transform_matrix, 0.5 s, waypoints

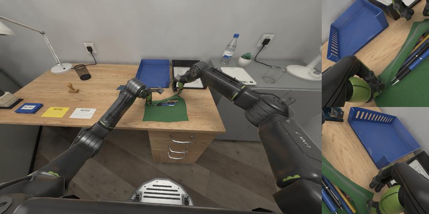R 647 -72 783, -2 4 -100, 85 53 0, 22, tips 15 28 125, 24 65 126, 6 65 126, -10 40 66, -21 39 60. L 565 101 753, 0 -4 -100, -100 4 0, 0, tips 15 -42 125, 25 -46 124, 6 -49 125, -10 -43 56, -22 -42 50. Base. Camera 102 4 1230, 67 3 -74, 5 -100 0
right matrix: -0.533 0.846 -0.022 0.647 0.845 0.533 0.037 -0.072 0.043 0.001 -0.999 0.783; gripper: 0.022; thumb: 0.015 0.028 0.125; index: 0.024 0.065 0.126; middle: 0.006 0.065 0.126; ring: -0.010 0.040 0.066; little: -0.021 0.039 0.060
left matrix: -0.043 -0.999 -0.003 0.565 -0.998 0.043 -0.037 0.101 0.037 0.002 -0.999 0.753; gripper: 0.000; thumb: 0.015 -0.042 0.125; index: 0.025 -0.046 0.124; middle: 0.006 -0.049 0.125; ring: -0.010 -0.043 0.056; little: -0.022 -0.042 0.050
base: 0.000 0.000 0.000

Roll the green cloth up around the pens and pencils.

right matrix: -0.532 0.847 -0.022 0.646 0.846 0.532 0.036 -0.072 0.043 0.001 -0.999 0.756; index: 0.024 0.066 0.126; ring: -0.010 0.040 0.065
left matrix: -0.043 -0.999 -0.004 0.566 -0.998 0.043 -0.036 0.101 0.036 0.002 -0.999 0.752; thumb: 0.019 -0.075 0.109; index: 0.018 -0.032 0.118; middle: 0.004 -0.035 0.117; little: -0.021 -0.042 0.051
